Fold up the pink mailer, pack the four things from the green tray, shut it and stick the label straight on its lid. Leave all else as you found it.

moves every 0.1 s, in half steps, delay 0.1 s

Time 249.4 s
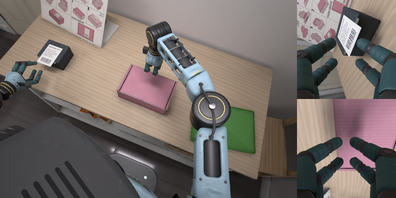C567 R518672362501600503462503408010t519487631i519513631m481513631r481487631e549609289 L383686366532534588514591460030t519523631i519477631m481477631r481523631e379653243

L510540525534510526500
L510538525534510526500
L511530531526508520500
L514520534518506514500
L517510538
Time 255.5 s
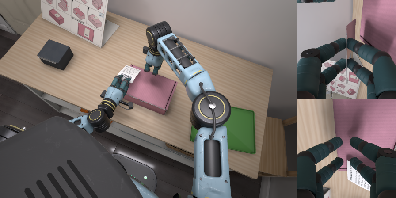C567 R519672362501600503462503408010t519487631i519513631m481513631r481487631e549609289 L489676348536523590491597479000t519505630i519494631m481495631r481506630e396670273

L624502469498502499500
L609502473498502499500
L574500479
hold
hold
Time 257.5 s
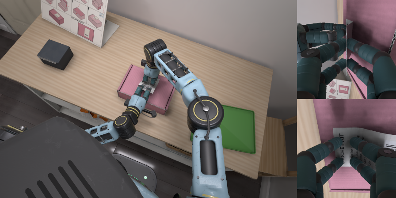C567 R517690359501600503463503407010t519487631i519512631m481513631r481487631e548618289 L510685341535538586486593465000t519506630i519494630m481495631r481506630e419678271

R501512498
Ri500501500
hold
Ri500502500
Ri500502501r500499500
Rt499500501
hold
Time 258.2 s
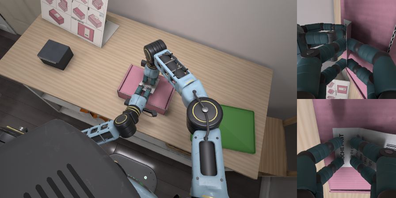C567 R517690359500600503463503407009t519487630i519513630m481513631r481487631e548618289 L510685341534541585485591462000t519506630i519495630m481495631r481506630e420678272

Rt500501500i500499500m500498499r500502499 L499500502
Rt500504498i500493497m500492497r500508497
Rt500506497i500490496m500489496r500510496
Rt500505498i500491497m500491497
L497500501
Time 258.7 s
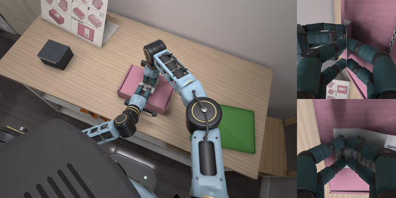C567 R517691359501600503463504407000t519491629i519507628m481507628r481493628e547618289 L510685341534541585485591462000t519506630i519495630m481495631r481506630e420678272

Ri500499500m500498500r500503500
Rt500499501i500501500m500500501r500501500
Rt500498501i500503501m500502501r500498501 Lt500494497i500510495m500511494r500489494
Rt500497502i500503502m500503501r500497501 Lt500499499i500502499m500502499r500498499
Ri500503502 Lt500502500i500498500m500498500r500502500
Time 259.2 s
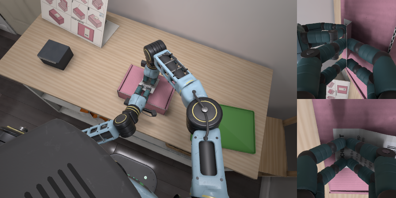C567 R517691359501600503463503407000t519492629i519507628m481506629r481493629e548618289 L510685341535541585485591462000t519506630i519494630m481495631r481506630e420678272

Rt500497502i500504502m500504502r500497502 Lt500504500i500496500m500496500r500504500
Rr500497502 Lt500508500i500491500m500491500r500508500
Lt500516500i500486500m500485500r500516500
Rm500504501 L500500500t500516500m500488500r500517500
Rt500496501i500504501r500496501 Lt500514500r500515500
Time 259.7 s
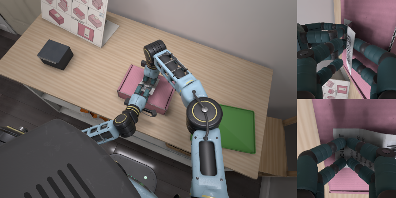C567 R517691359501600503463503407000t519492629i519508629m481508629r481492629e548618289 L510685341534541585485591462017t519517630i519484631m481484631r481516630e420678272

Lt500509500m500497500r500511500
Lt500501501i500503500m500503500r500499500
Ri500504502 Lt500496501r500494500
Rt500498501i500502501m500501501r500498501 L499500497t500494500m500504499r500492499
Rt500500501i500499500m500499500r500501500 L498500495r500495500
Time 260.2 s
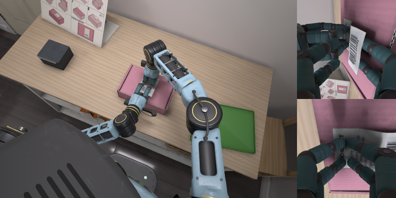C567 R517691359501600503463503407001t519491629i519508629m481509629r481491629e548618289 L510685341534541585485591462027t519525631i519482631m481482631r481523631e420678272

Rm500498500r500502500
Rr500501500 L498500495t500498500i500501500m500501500r500498500
Rt500499501i500500501m500500501r500500501 L498498495
Rt500498501i500502501m500502501r500498501 L498498495i500501500m500501500
Rt500497501 L498498495i500501500
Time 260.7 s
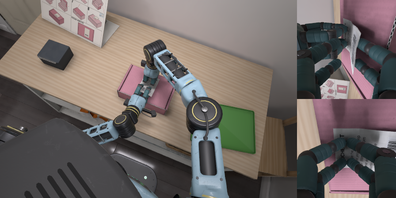C567 R517691359501600503463503407000t519492629i519508629m481508629r481492629e547618289 L509685340534541585485591462021t519521631i519484631m481484630r481520631e419678271

Ri500503501m500503501r500497501 L497498492
hold
Rr500496501 L497498492m500500501r500499500
Rt500496502i500504502m500503502 L497498492
L498498490i500499500
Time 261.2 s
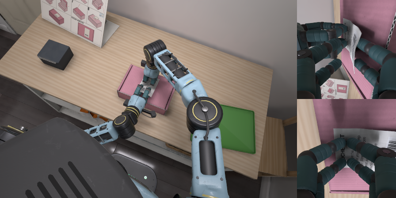C567 R517691359501600503463503407000t519491629i519508629m481508629r481492629e548618289 L509685340534541585485591462021t519522631i519484630m481484630r481520631e419678271

Rm500503502 L498498490
hold
Rm500503501r500498501
L499498493
hold
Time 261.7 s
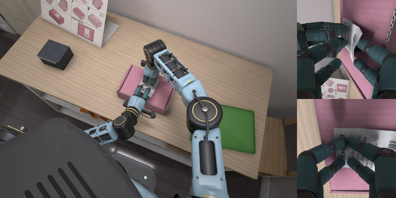C567 R517691359501600503463503407002t519491630i519509630m481509630r481490630e548618289 L509685339534540585485591463022t519522631i519484631m481484631r481520631e418678271

Lt500499500i500495500m500495500r500501500
hold
hold
hold
hold
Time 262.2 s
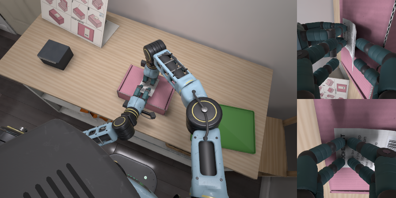C567 R517691359501600503463503407002t519491630i519509630m481509630r481490630e547618289 L509685338534541585485591462025t519521631i519479631m481480631r481520631e418678270

L502502501
hold
hold
L501500498
hold
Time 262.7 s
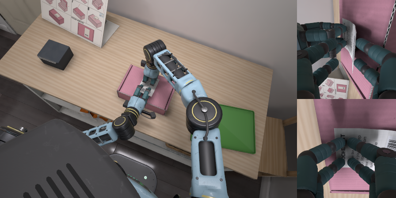C567 R517691359501600503463503407002t519491630i519509630m481509630r481490630e547618289 L509685339534541585485591462026t519521631i519479631m481479631r481520631e418678271

hold
L497500492
L496500487
L493500483
L492498480
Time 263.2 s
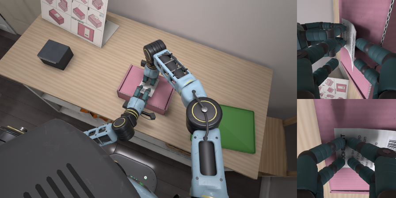C567 R517691359501600503463503407002t519491630i519509630m481509630r481490630e547618289 L508685337534541585485591462026t519521631i519479631m481479631r481521631e418678270

L490498475
R502506496 L489496469
R502498496 L487496464503500499500
R501490494 L485492463506500496500
R494484481 L486490466509500496500
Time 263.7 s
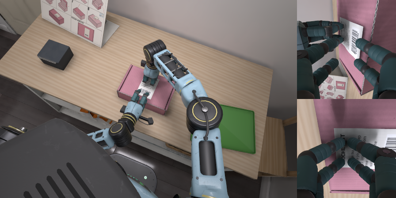C567 R517690359501600503463503407003t519490630i519509630m481510630r481489630e548618289 L506684332535540585485592463026t519521631i519479631m481479631r481521631e415678267

R487482464 L488488467509500496500
R481490450i500502501m500502501r500498501 L490488470511500497500
R481502445t500499500i500502500 L490488472511500497500
R487516460 L491488473509500496500
R491522478i500501500m500501500 L490488475508500497500
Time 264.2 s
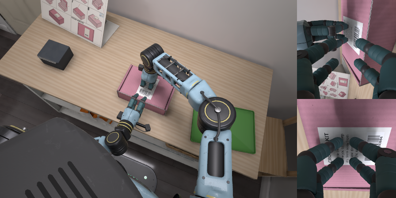C567 R514689351501600504463504407009t519487631i519513631m481512631r481487631e555615288 L504682326536533587487594469026t519521631i519479631m481479631r481521631e411677264

R497518492 L490488475508500497500
L490490475508500497500
R499500497 L494494481506500496500
R498492495
R493486483e510484498 L499498497
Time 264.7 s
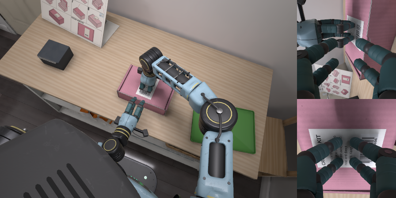C567 R514691350501600503463503407010t519487631i519513631m481512631r481486631e556616288 L502680321537528589490596474026t519521631i519479631m481479631r481521631e407675261

R488484467
R483490455
R482502452
R489516465
R494522481
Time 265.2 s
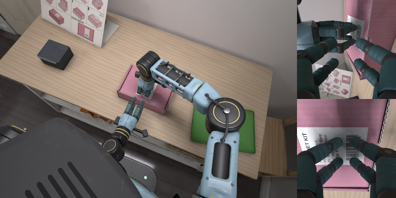C567 R511689343501600503463504407010t519487631i519513631m481513631r481486631e560613287 L502680321537528589490596474026t519521631i519479631m481479631r481521631e407675261

R497518492
hold
R499500497
R499490497r500501500
R499488497
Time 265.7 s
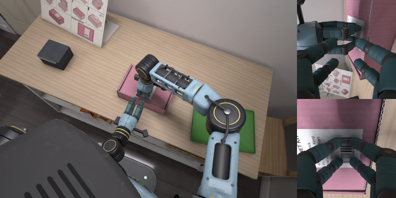C567 R511691342501600503463503407010t519487631i519513631m481513631r481486631e560614287 L502680321537528589490596474026t519521631i519479631m481479631r481521631e407675261

hold
hold
hold
hold
hold
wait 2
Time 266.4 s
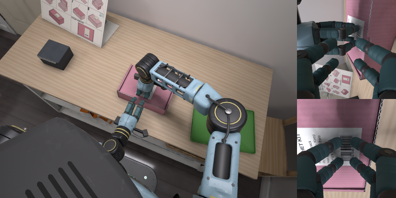C567 R510689342501600503463503407010t519487631i519513631m481513631r481487631e561613286 L502680322537528589490596474026t519521631i519479631m481479631r481521631e407675261

hold
R498500499 L499500497
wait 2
R501498498
R501498498
hold
R504488500t500488500i500512500m500513500r500488500
R510468503t500483500i500517500m500517500r500483500 L499498497
R515450506
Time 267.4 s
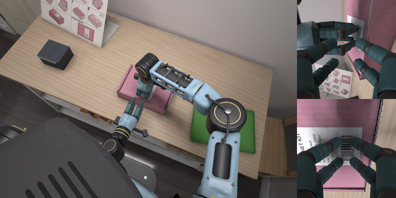C567 R510689342501600503463503407013t519485631i519514631m481514631r481486631e560613287 L502680321537528589490596474026t519521631i519479631m481479631r481521631e407675261

R519438507497500501500e509468496
R520436508m500504500
R520434508
R520436508497500501500
R520434508497500501500
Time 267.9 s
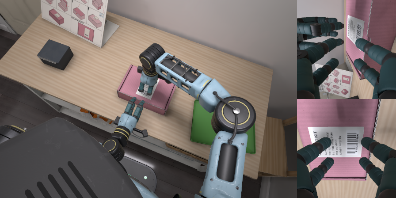C567 R514678344500600502463502407044t519470631i519530631m481529631r481470631e563608286 L502680321537528589490596474026t519521631i519479631m481479631r481521631e407675261

R520436508
R520434508497500501500
R517446506
R512464504
hold
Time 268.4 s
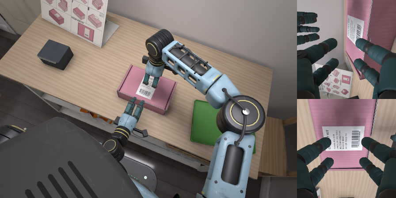C567 R518665346499600500463500407044t519470631i519530631m481530631r481470631e564603285 L502680321537528589490596474026t519521631i519479631m481479631r481521631e407675261

hold
hold
R499500497
hold
hold
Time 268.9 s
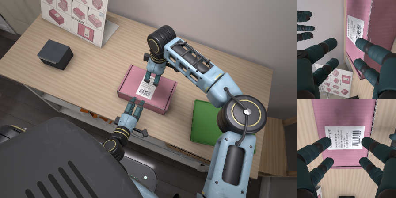C567 R519663346500600500462500407044t519470631i519530631m481530631r481470631e564602285 L502680321537528589490596474026t519521631i519479631m481479631r481521631e407675261

hold
hold
hold
hold
hold
